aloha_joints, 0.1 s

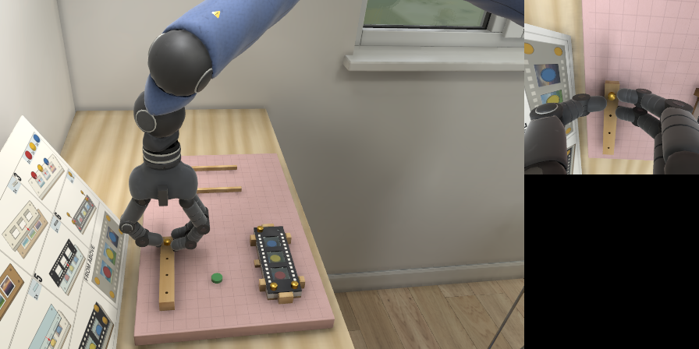R joints 111 9 -127 80 -59 25 -32, 886 0 913, 0 0 -100, -97 -24 0, 14, tips 0 -19 159, 15 17 161, -15 17 160. Torso joints 660. Camera 691 642 1502, 4 -84 -55, -99 -9 6
[1.934, 0.154, -2.224, 1.396, -1.038, 0.443, -0.562, 0.09, 0.000, -0.019, 0.159, 0.015, 0.017, 0.161, -0.015, 0.017, 0.160, 0.660]

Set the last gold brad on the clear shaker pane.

[1.933, 0.155, -2.223, 1.400, -1.035, 0.437, -0.560, 0.09, 0.000, -0.019, 0.159, 0.015, 0.017, 0.160, -0.015, 0.017, 0.160, 0.661]
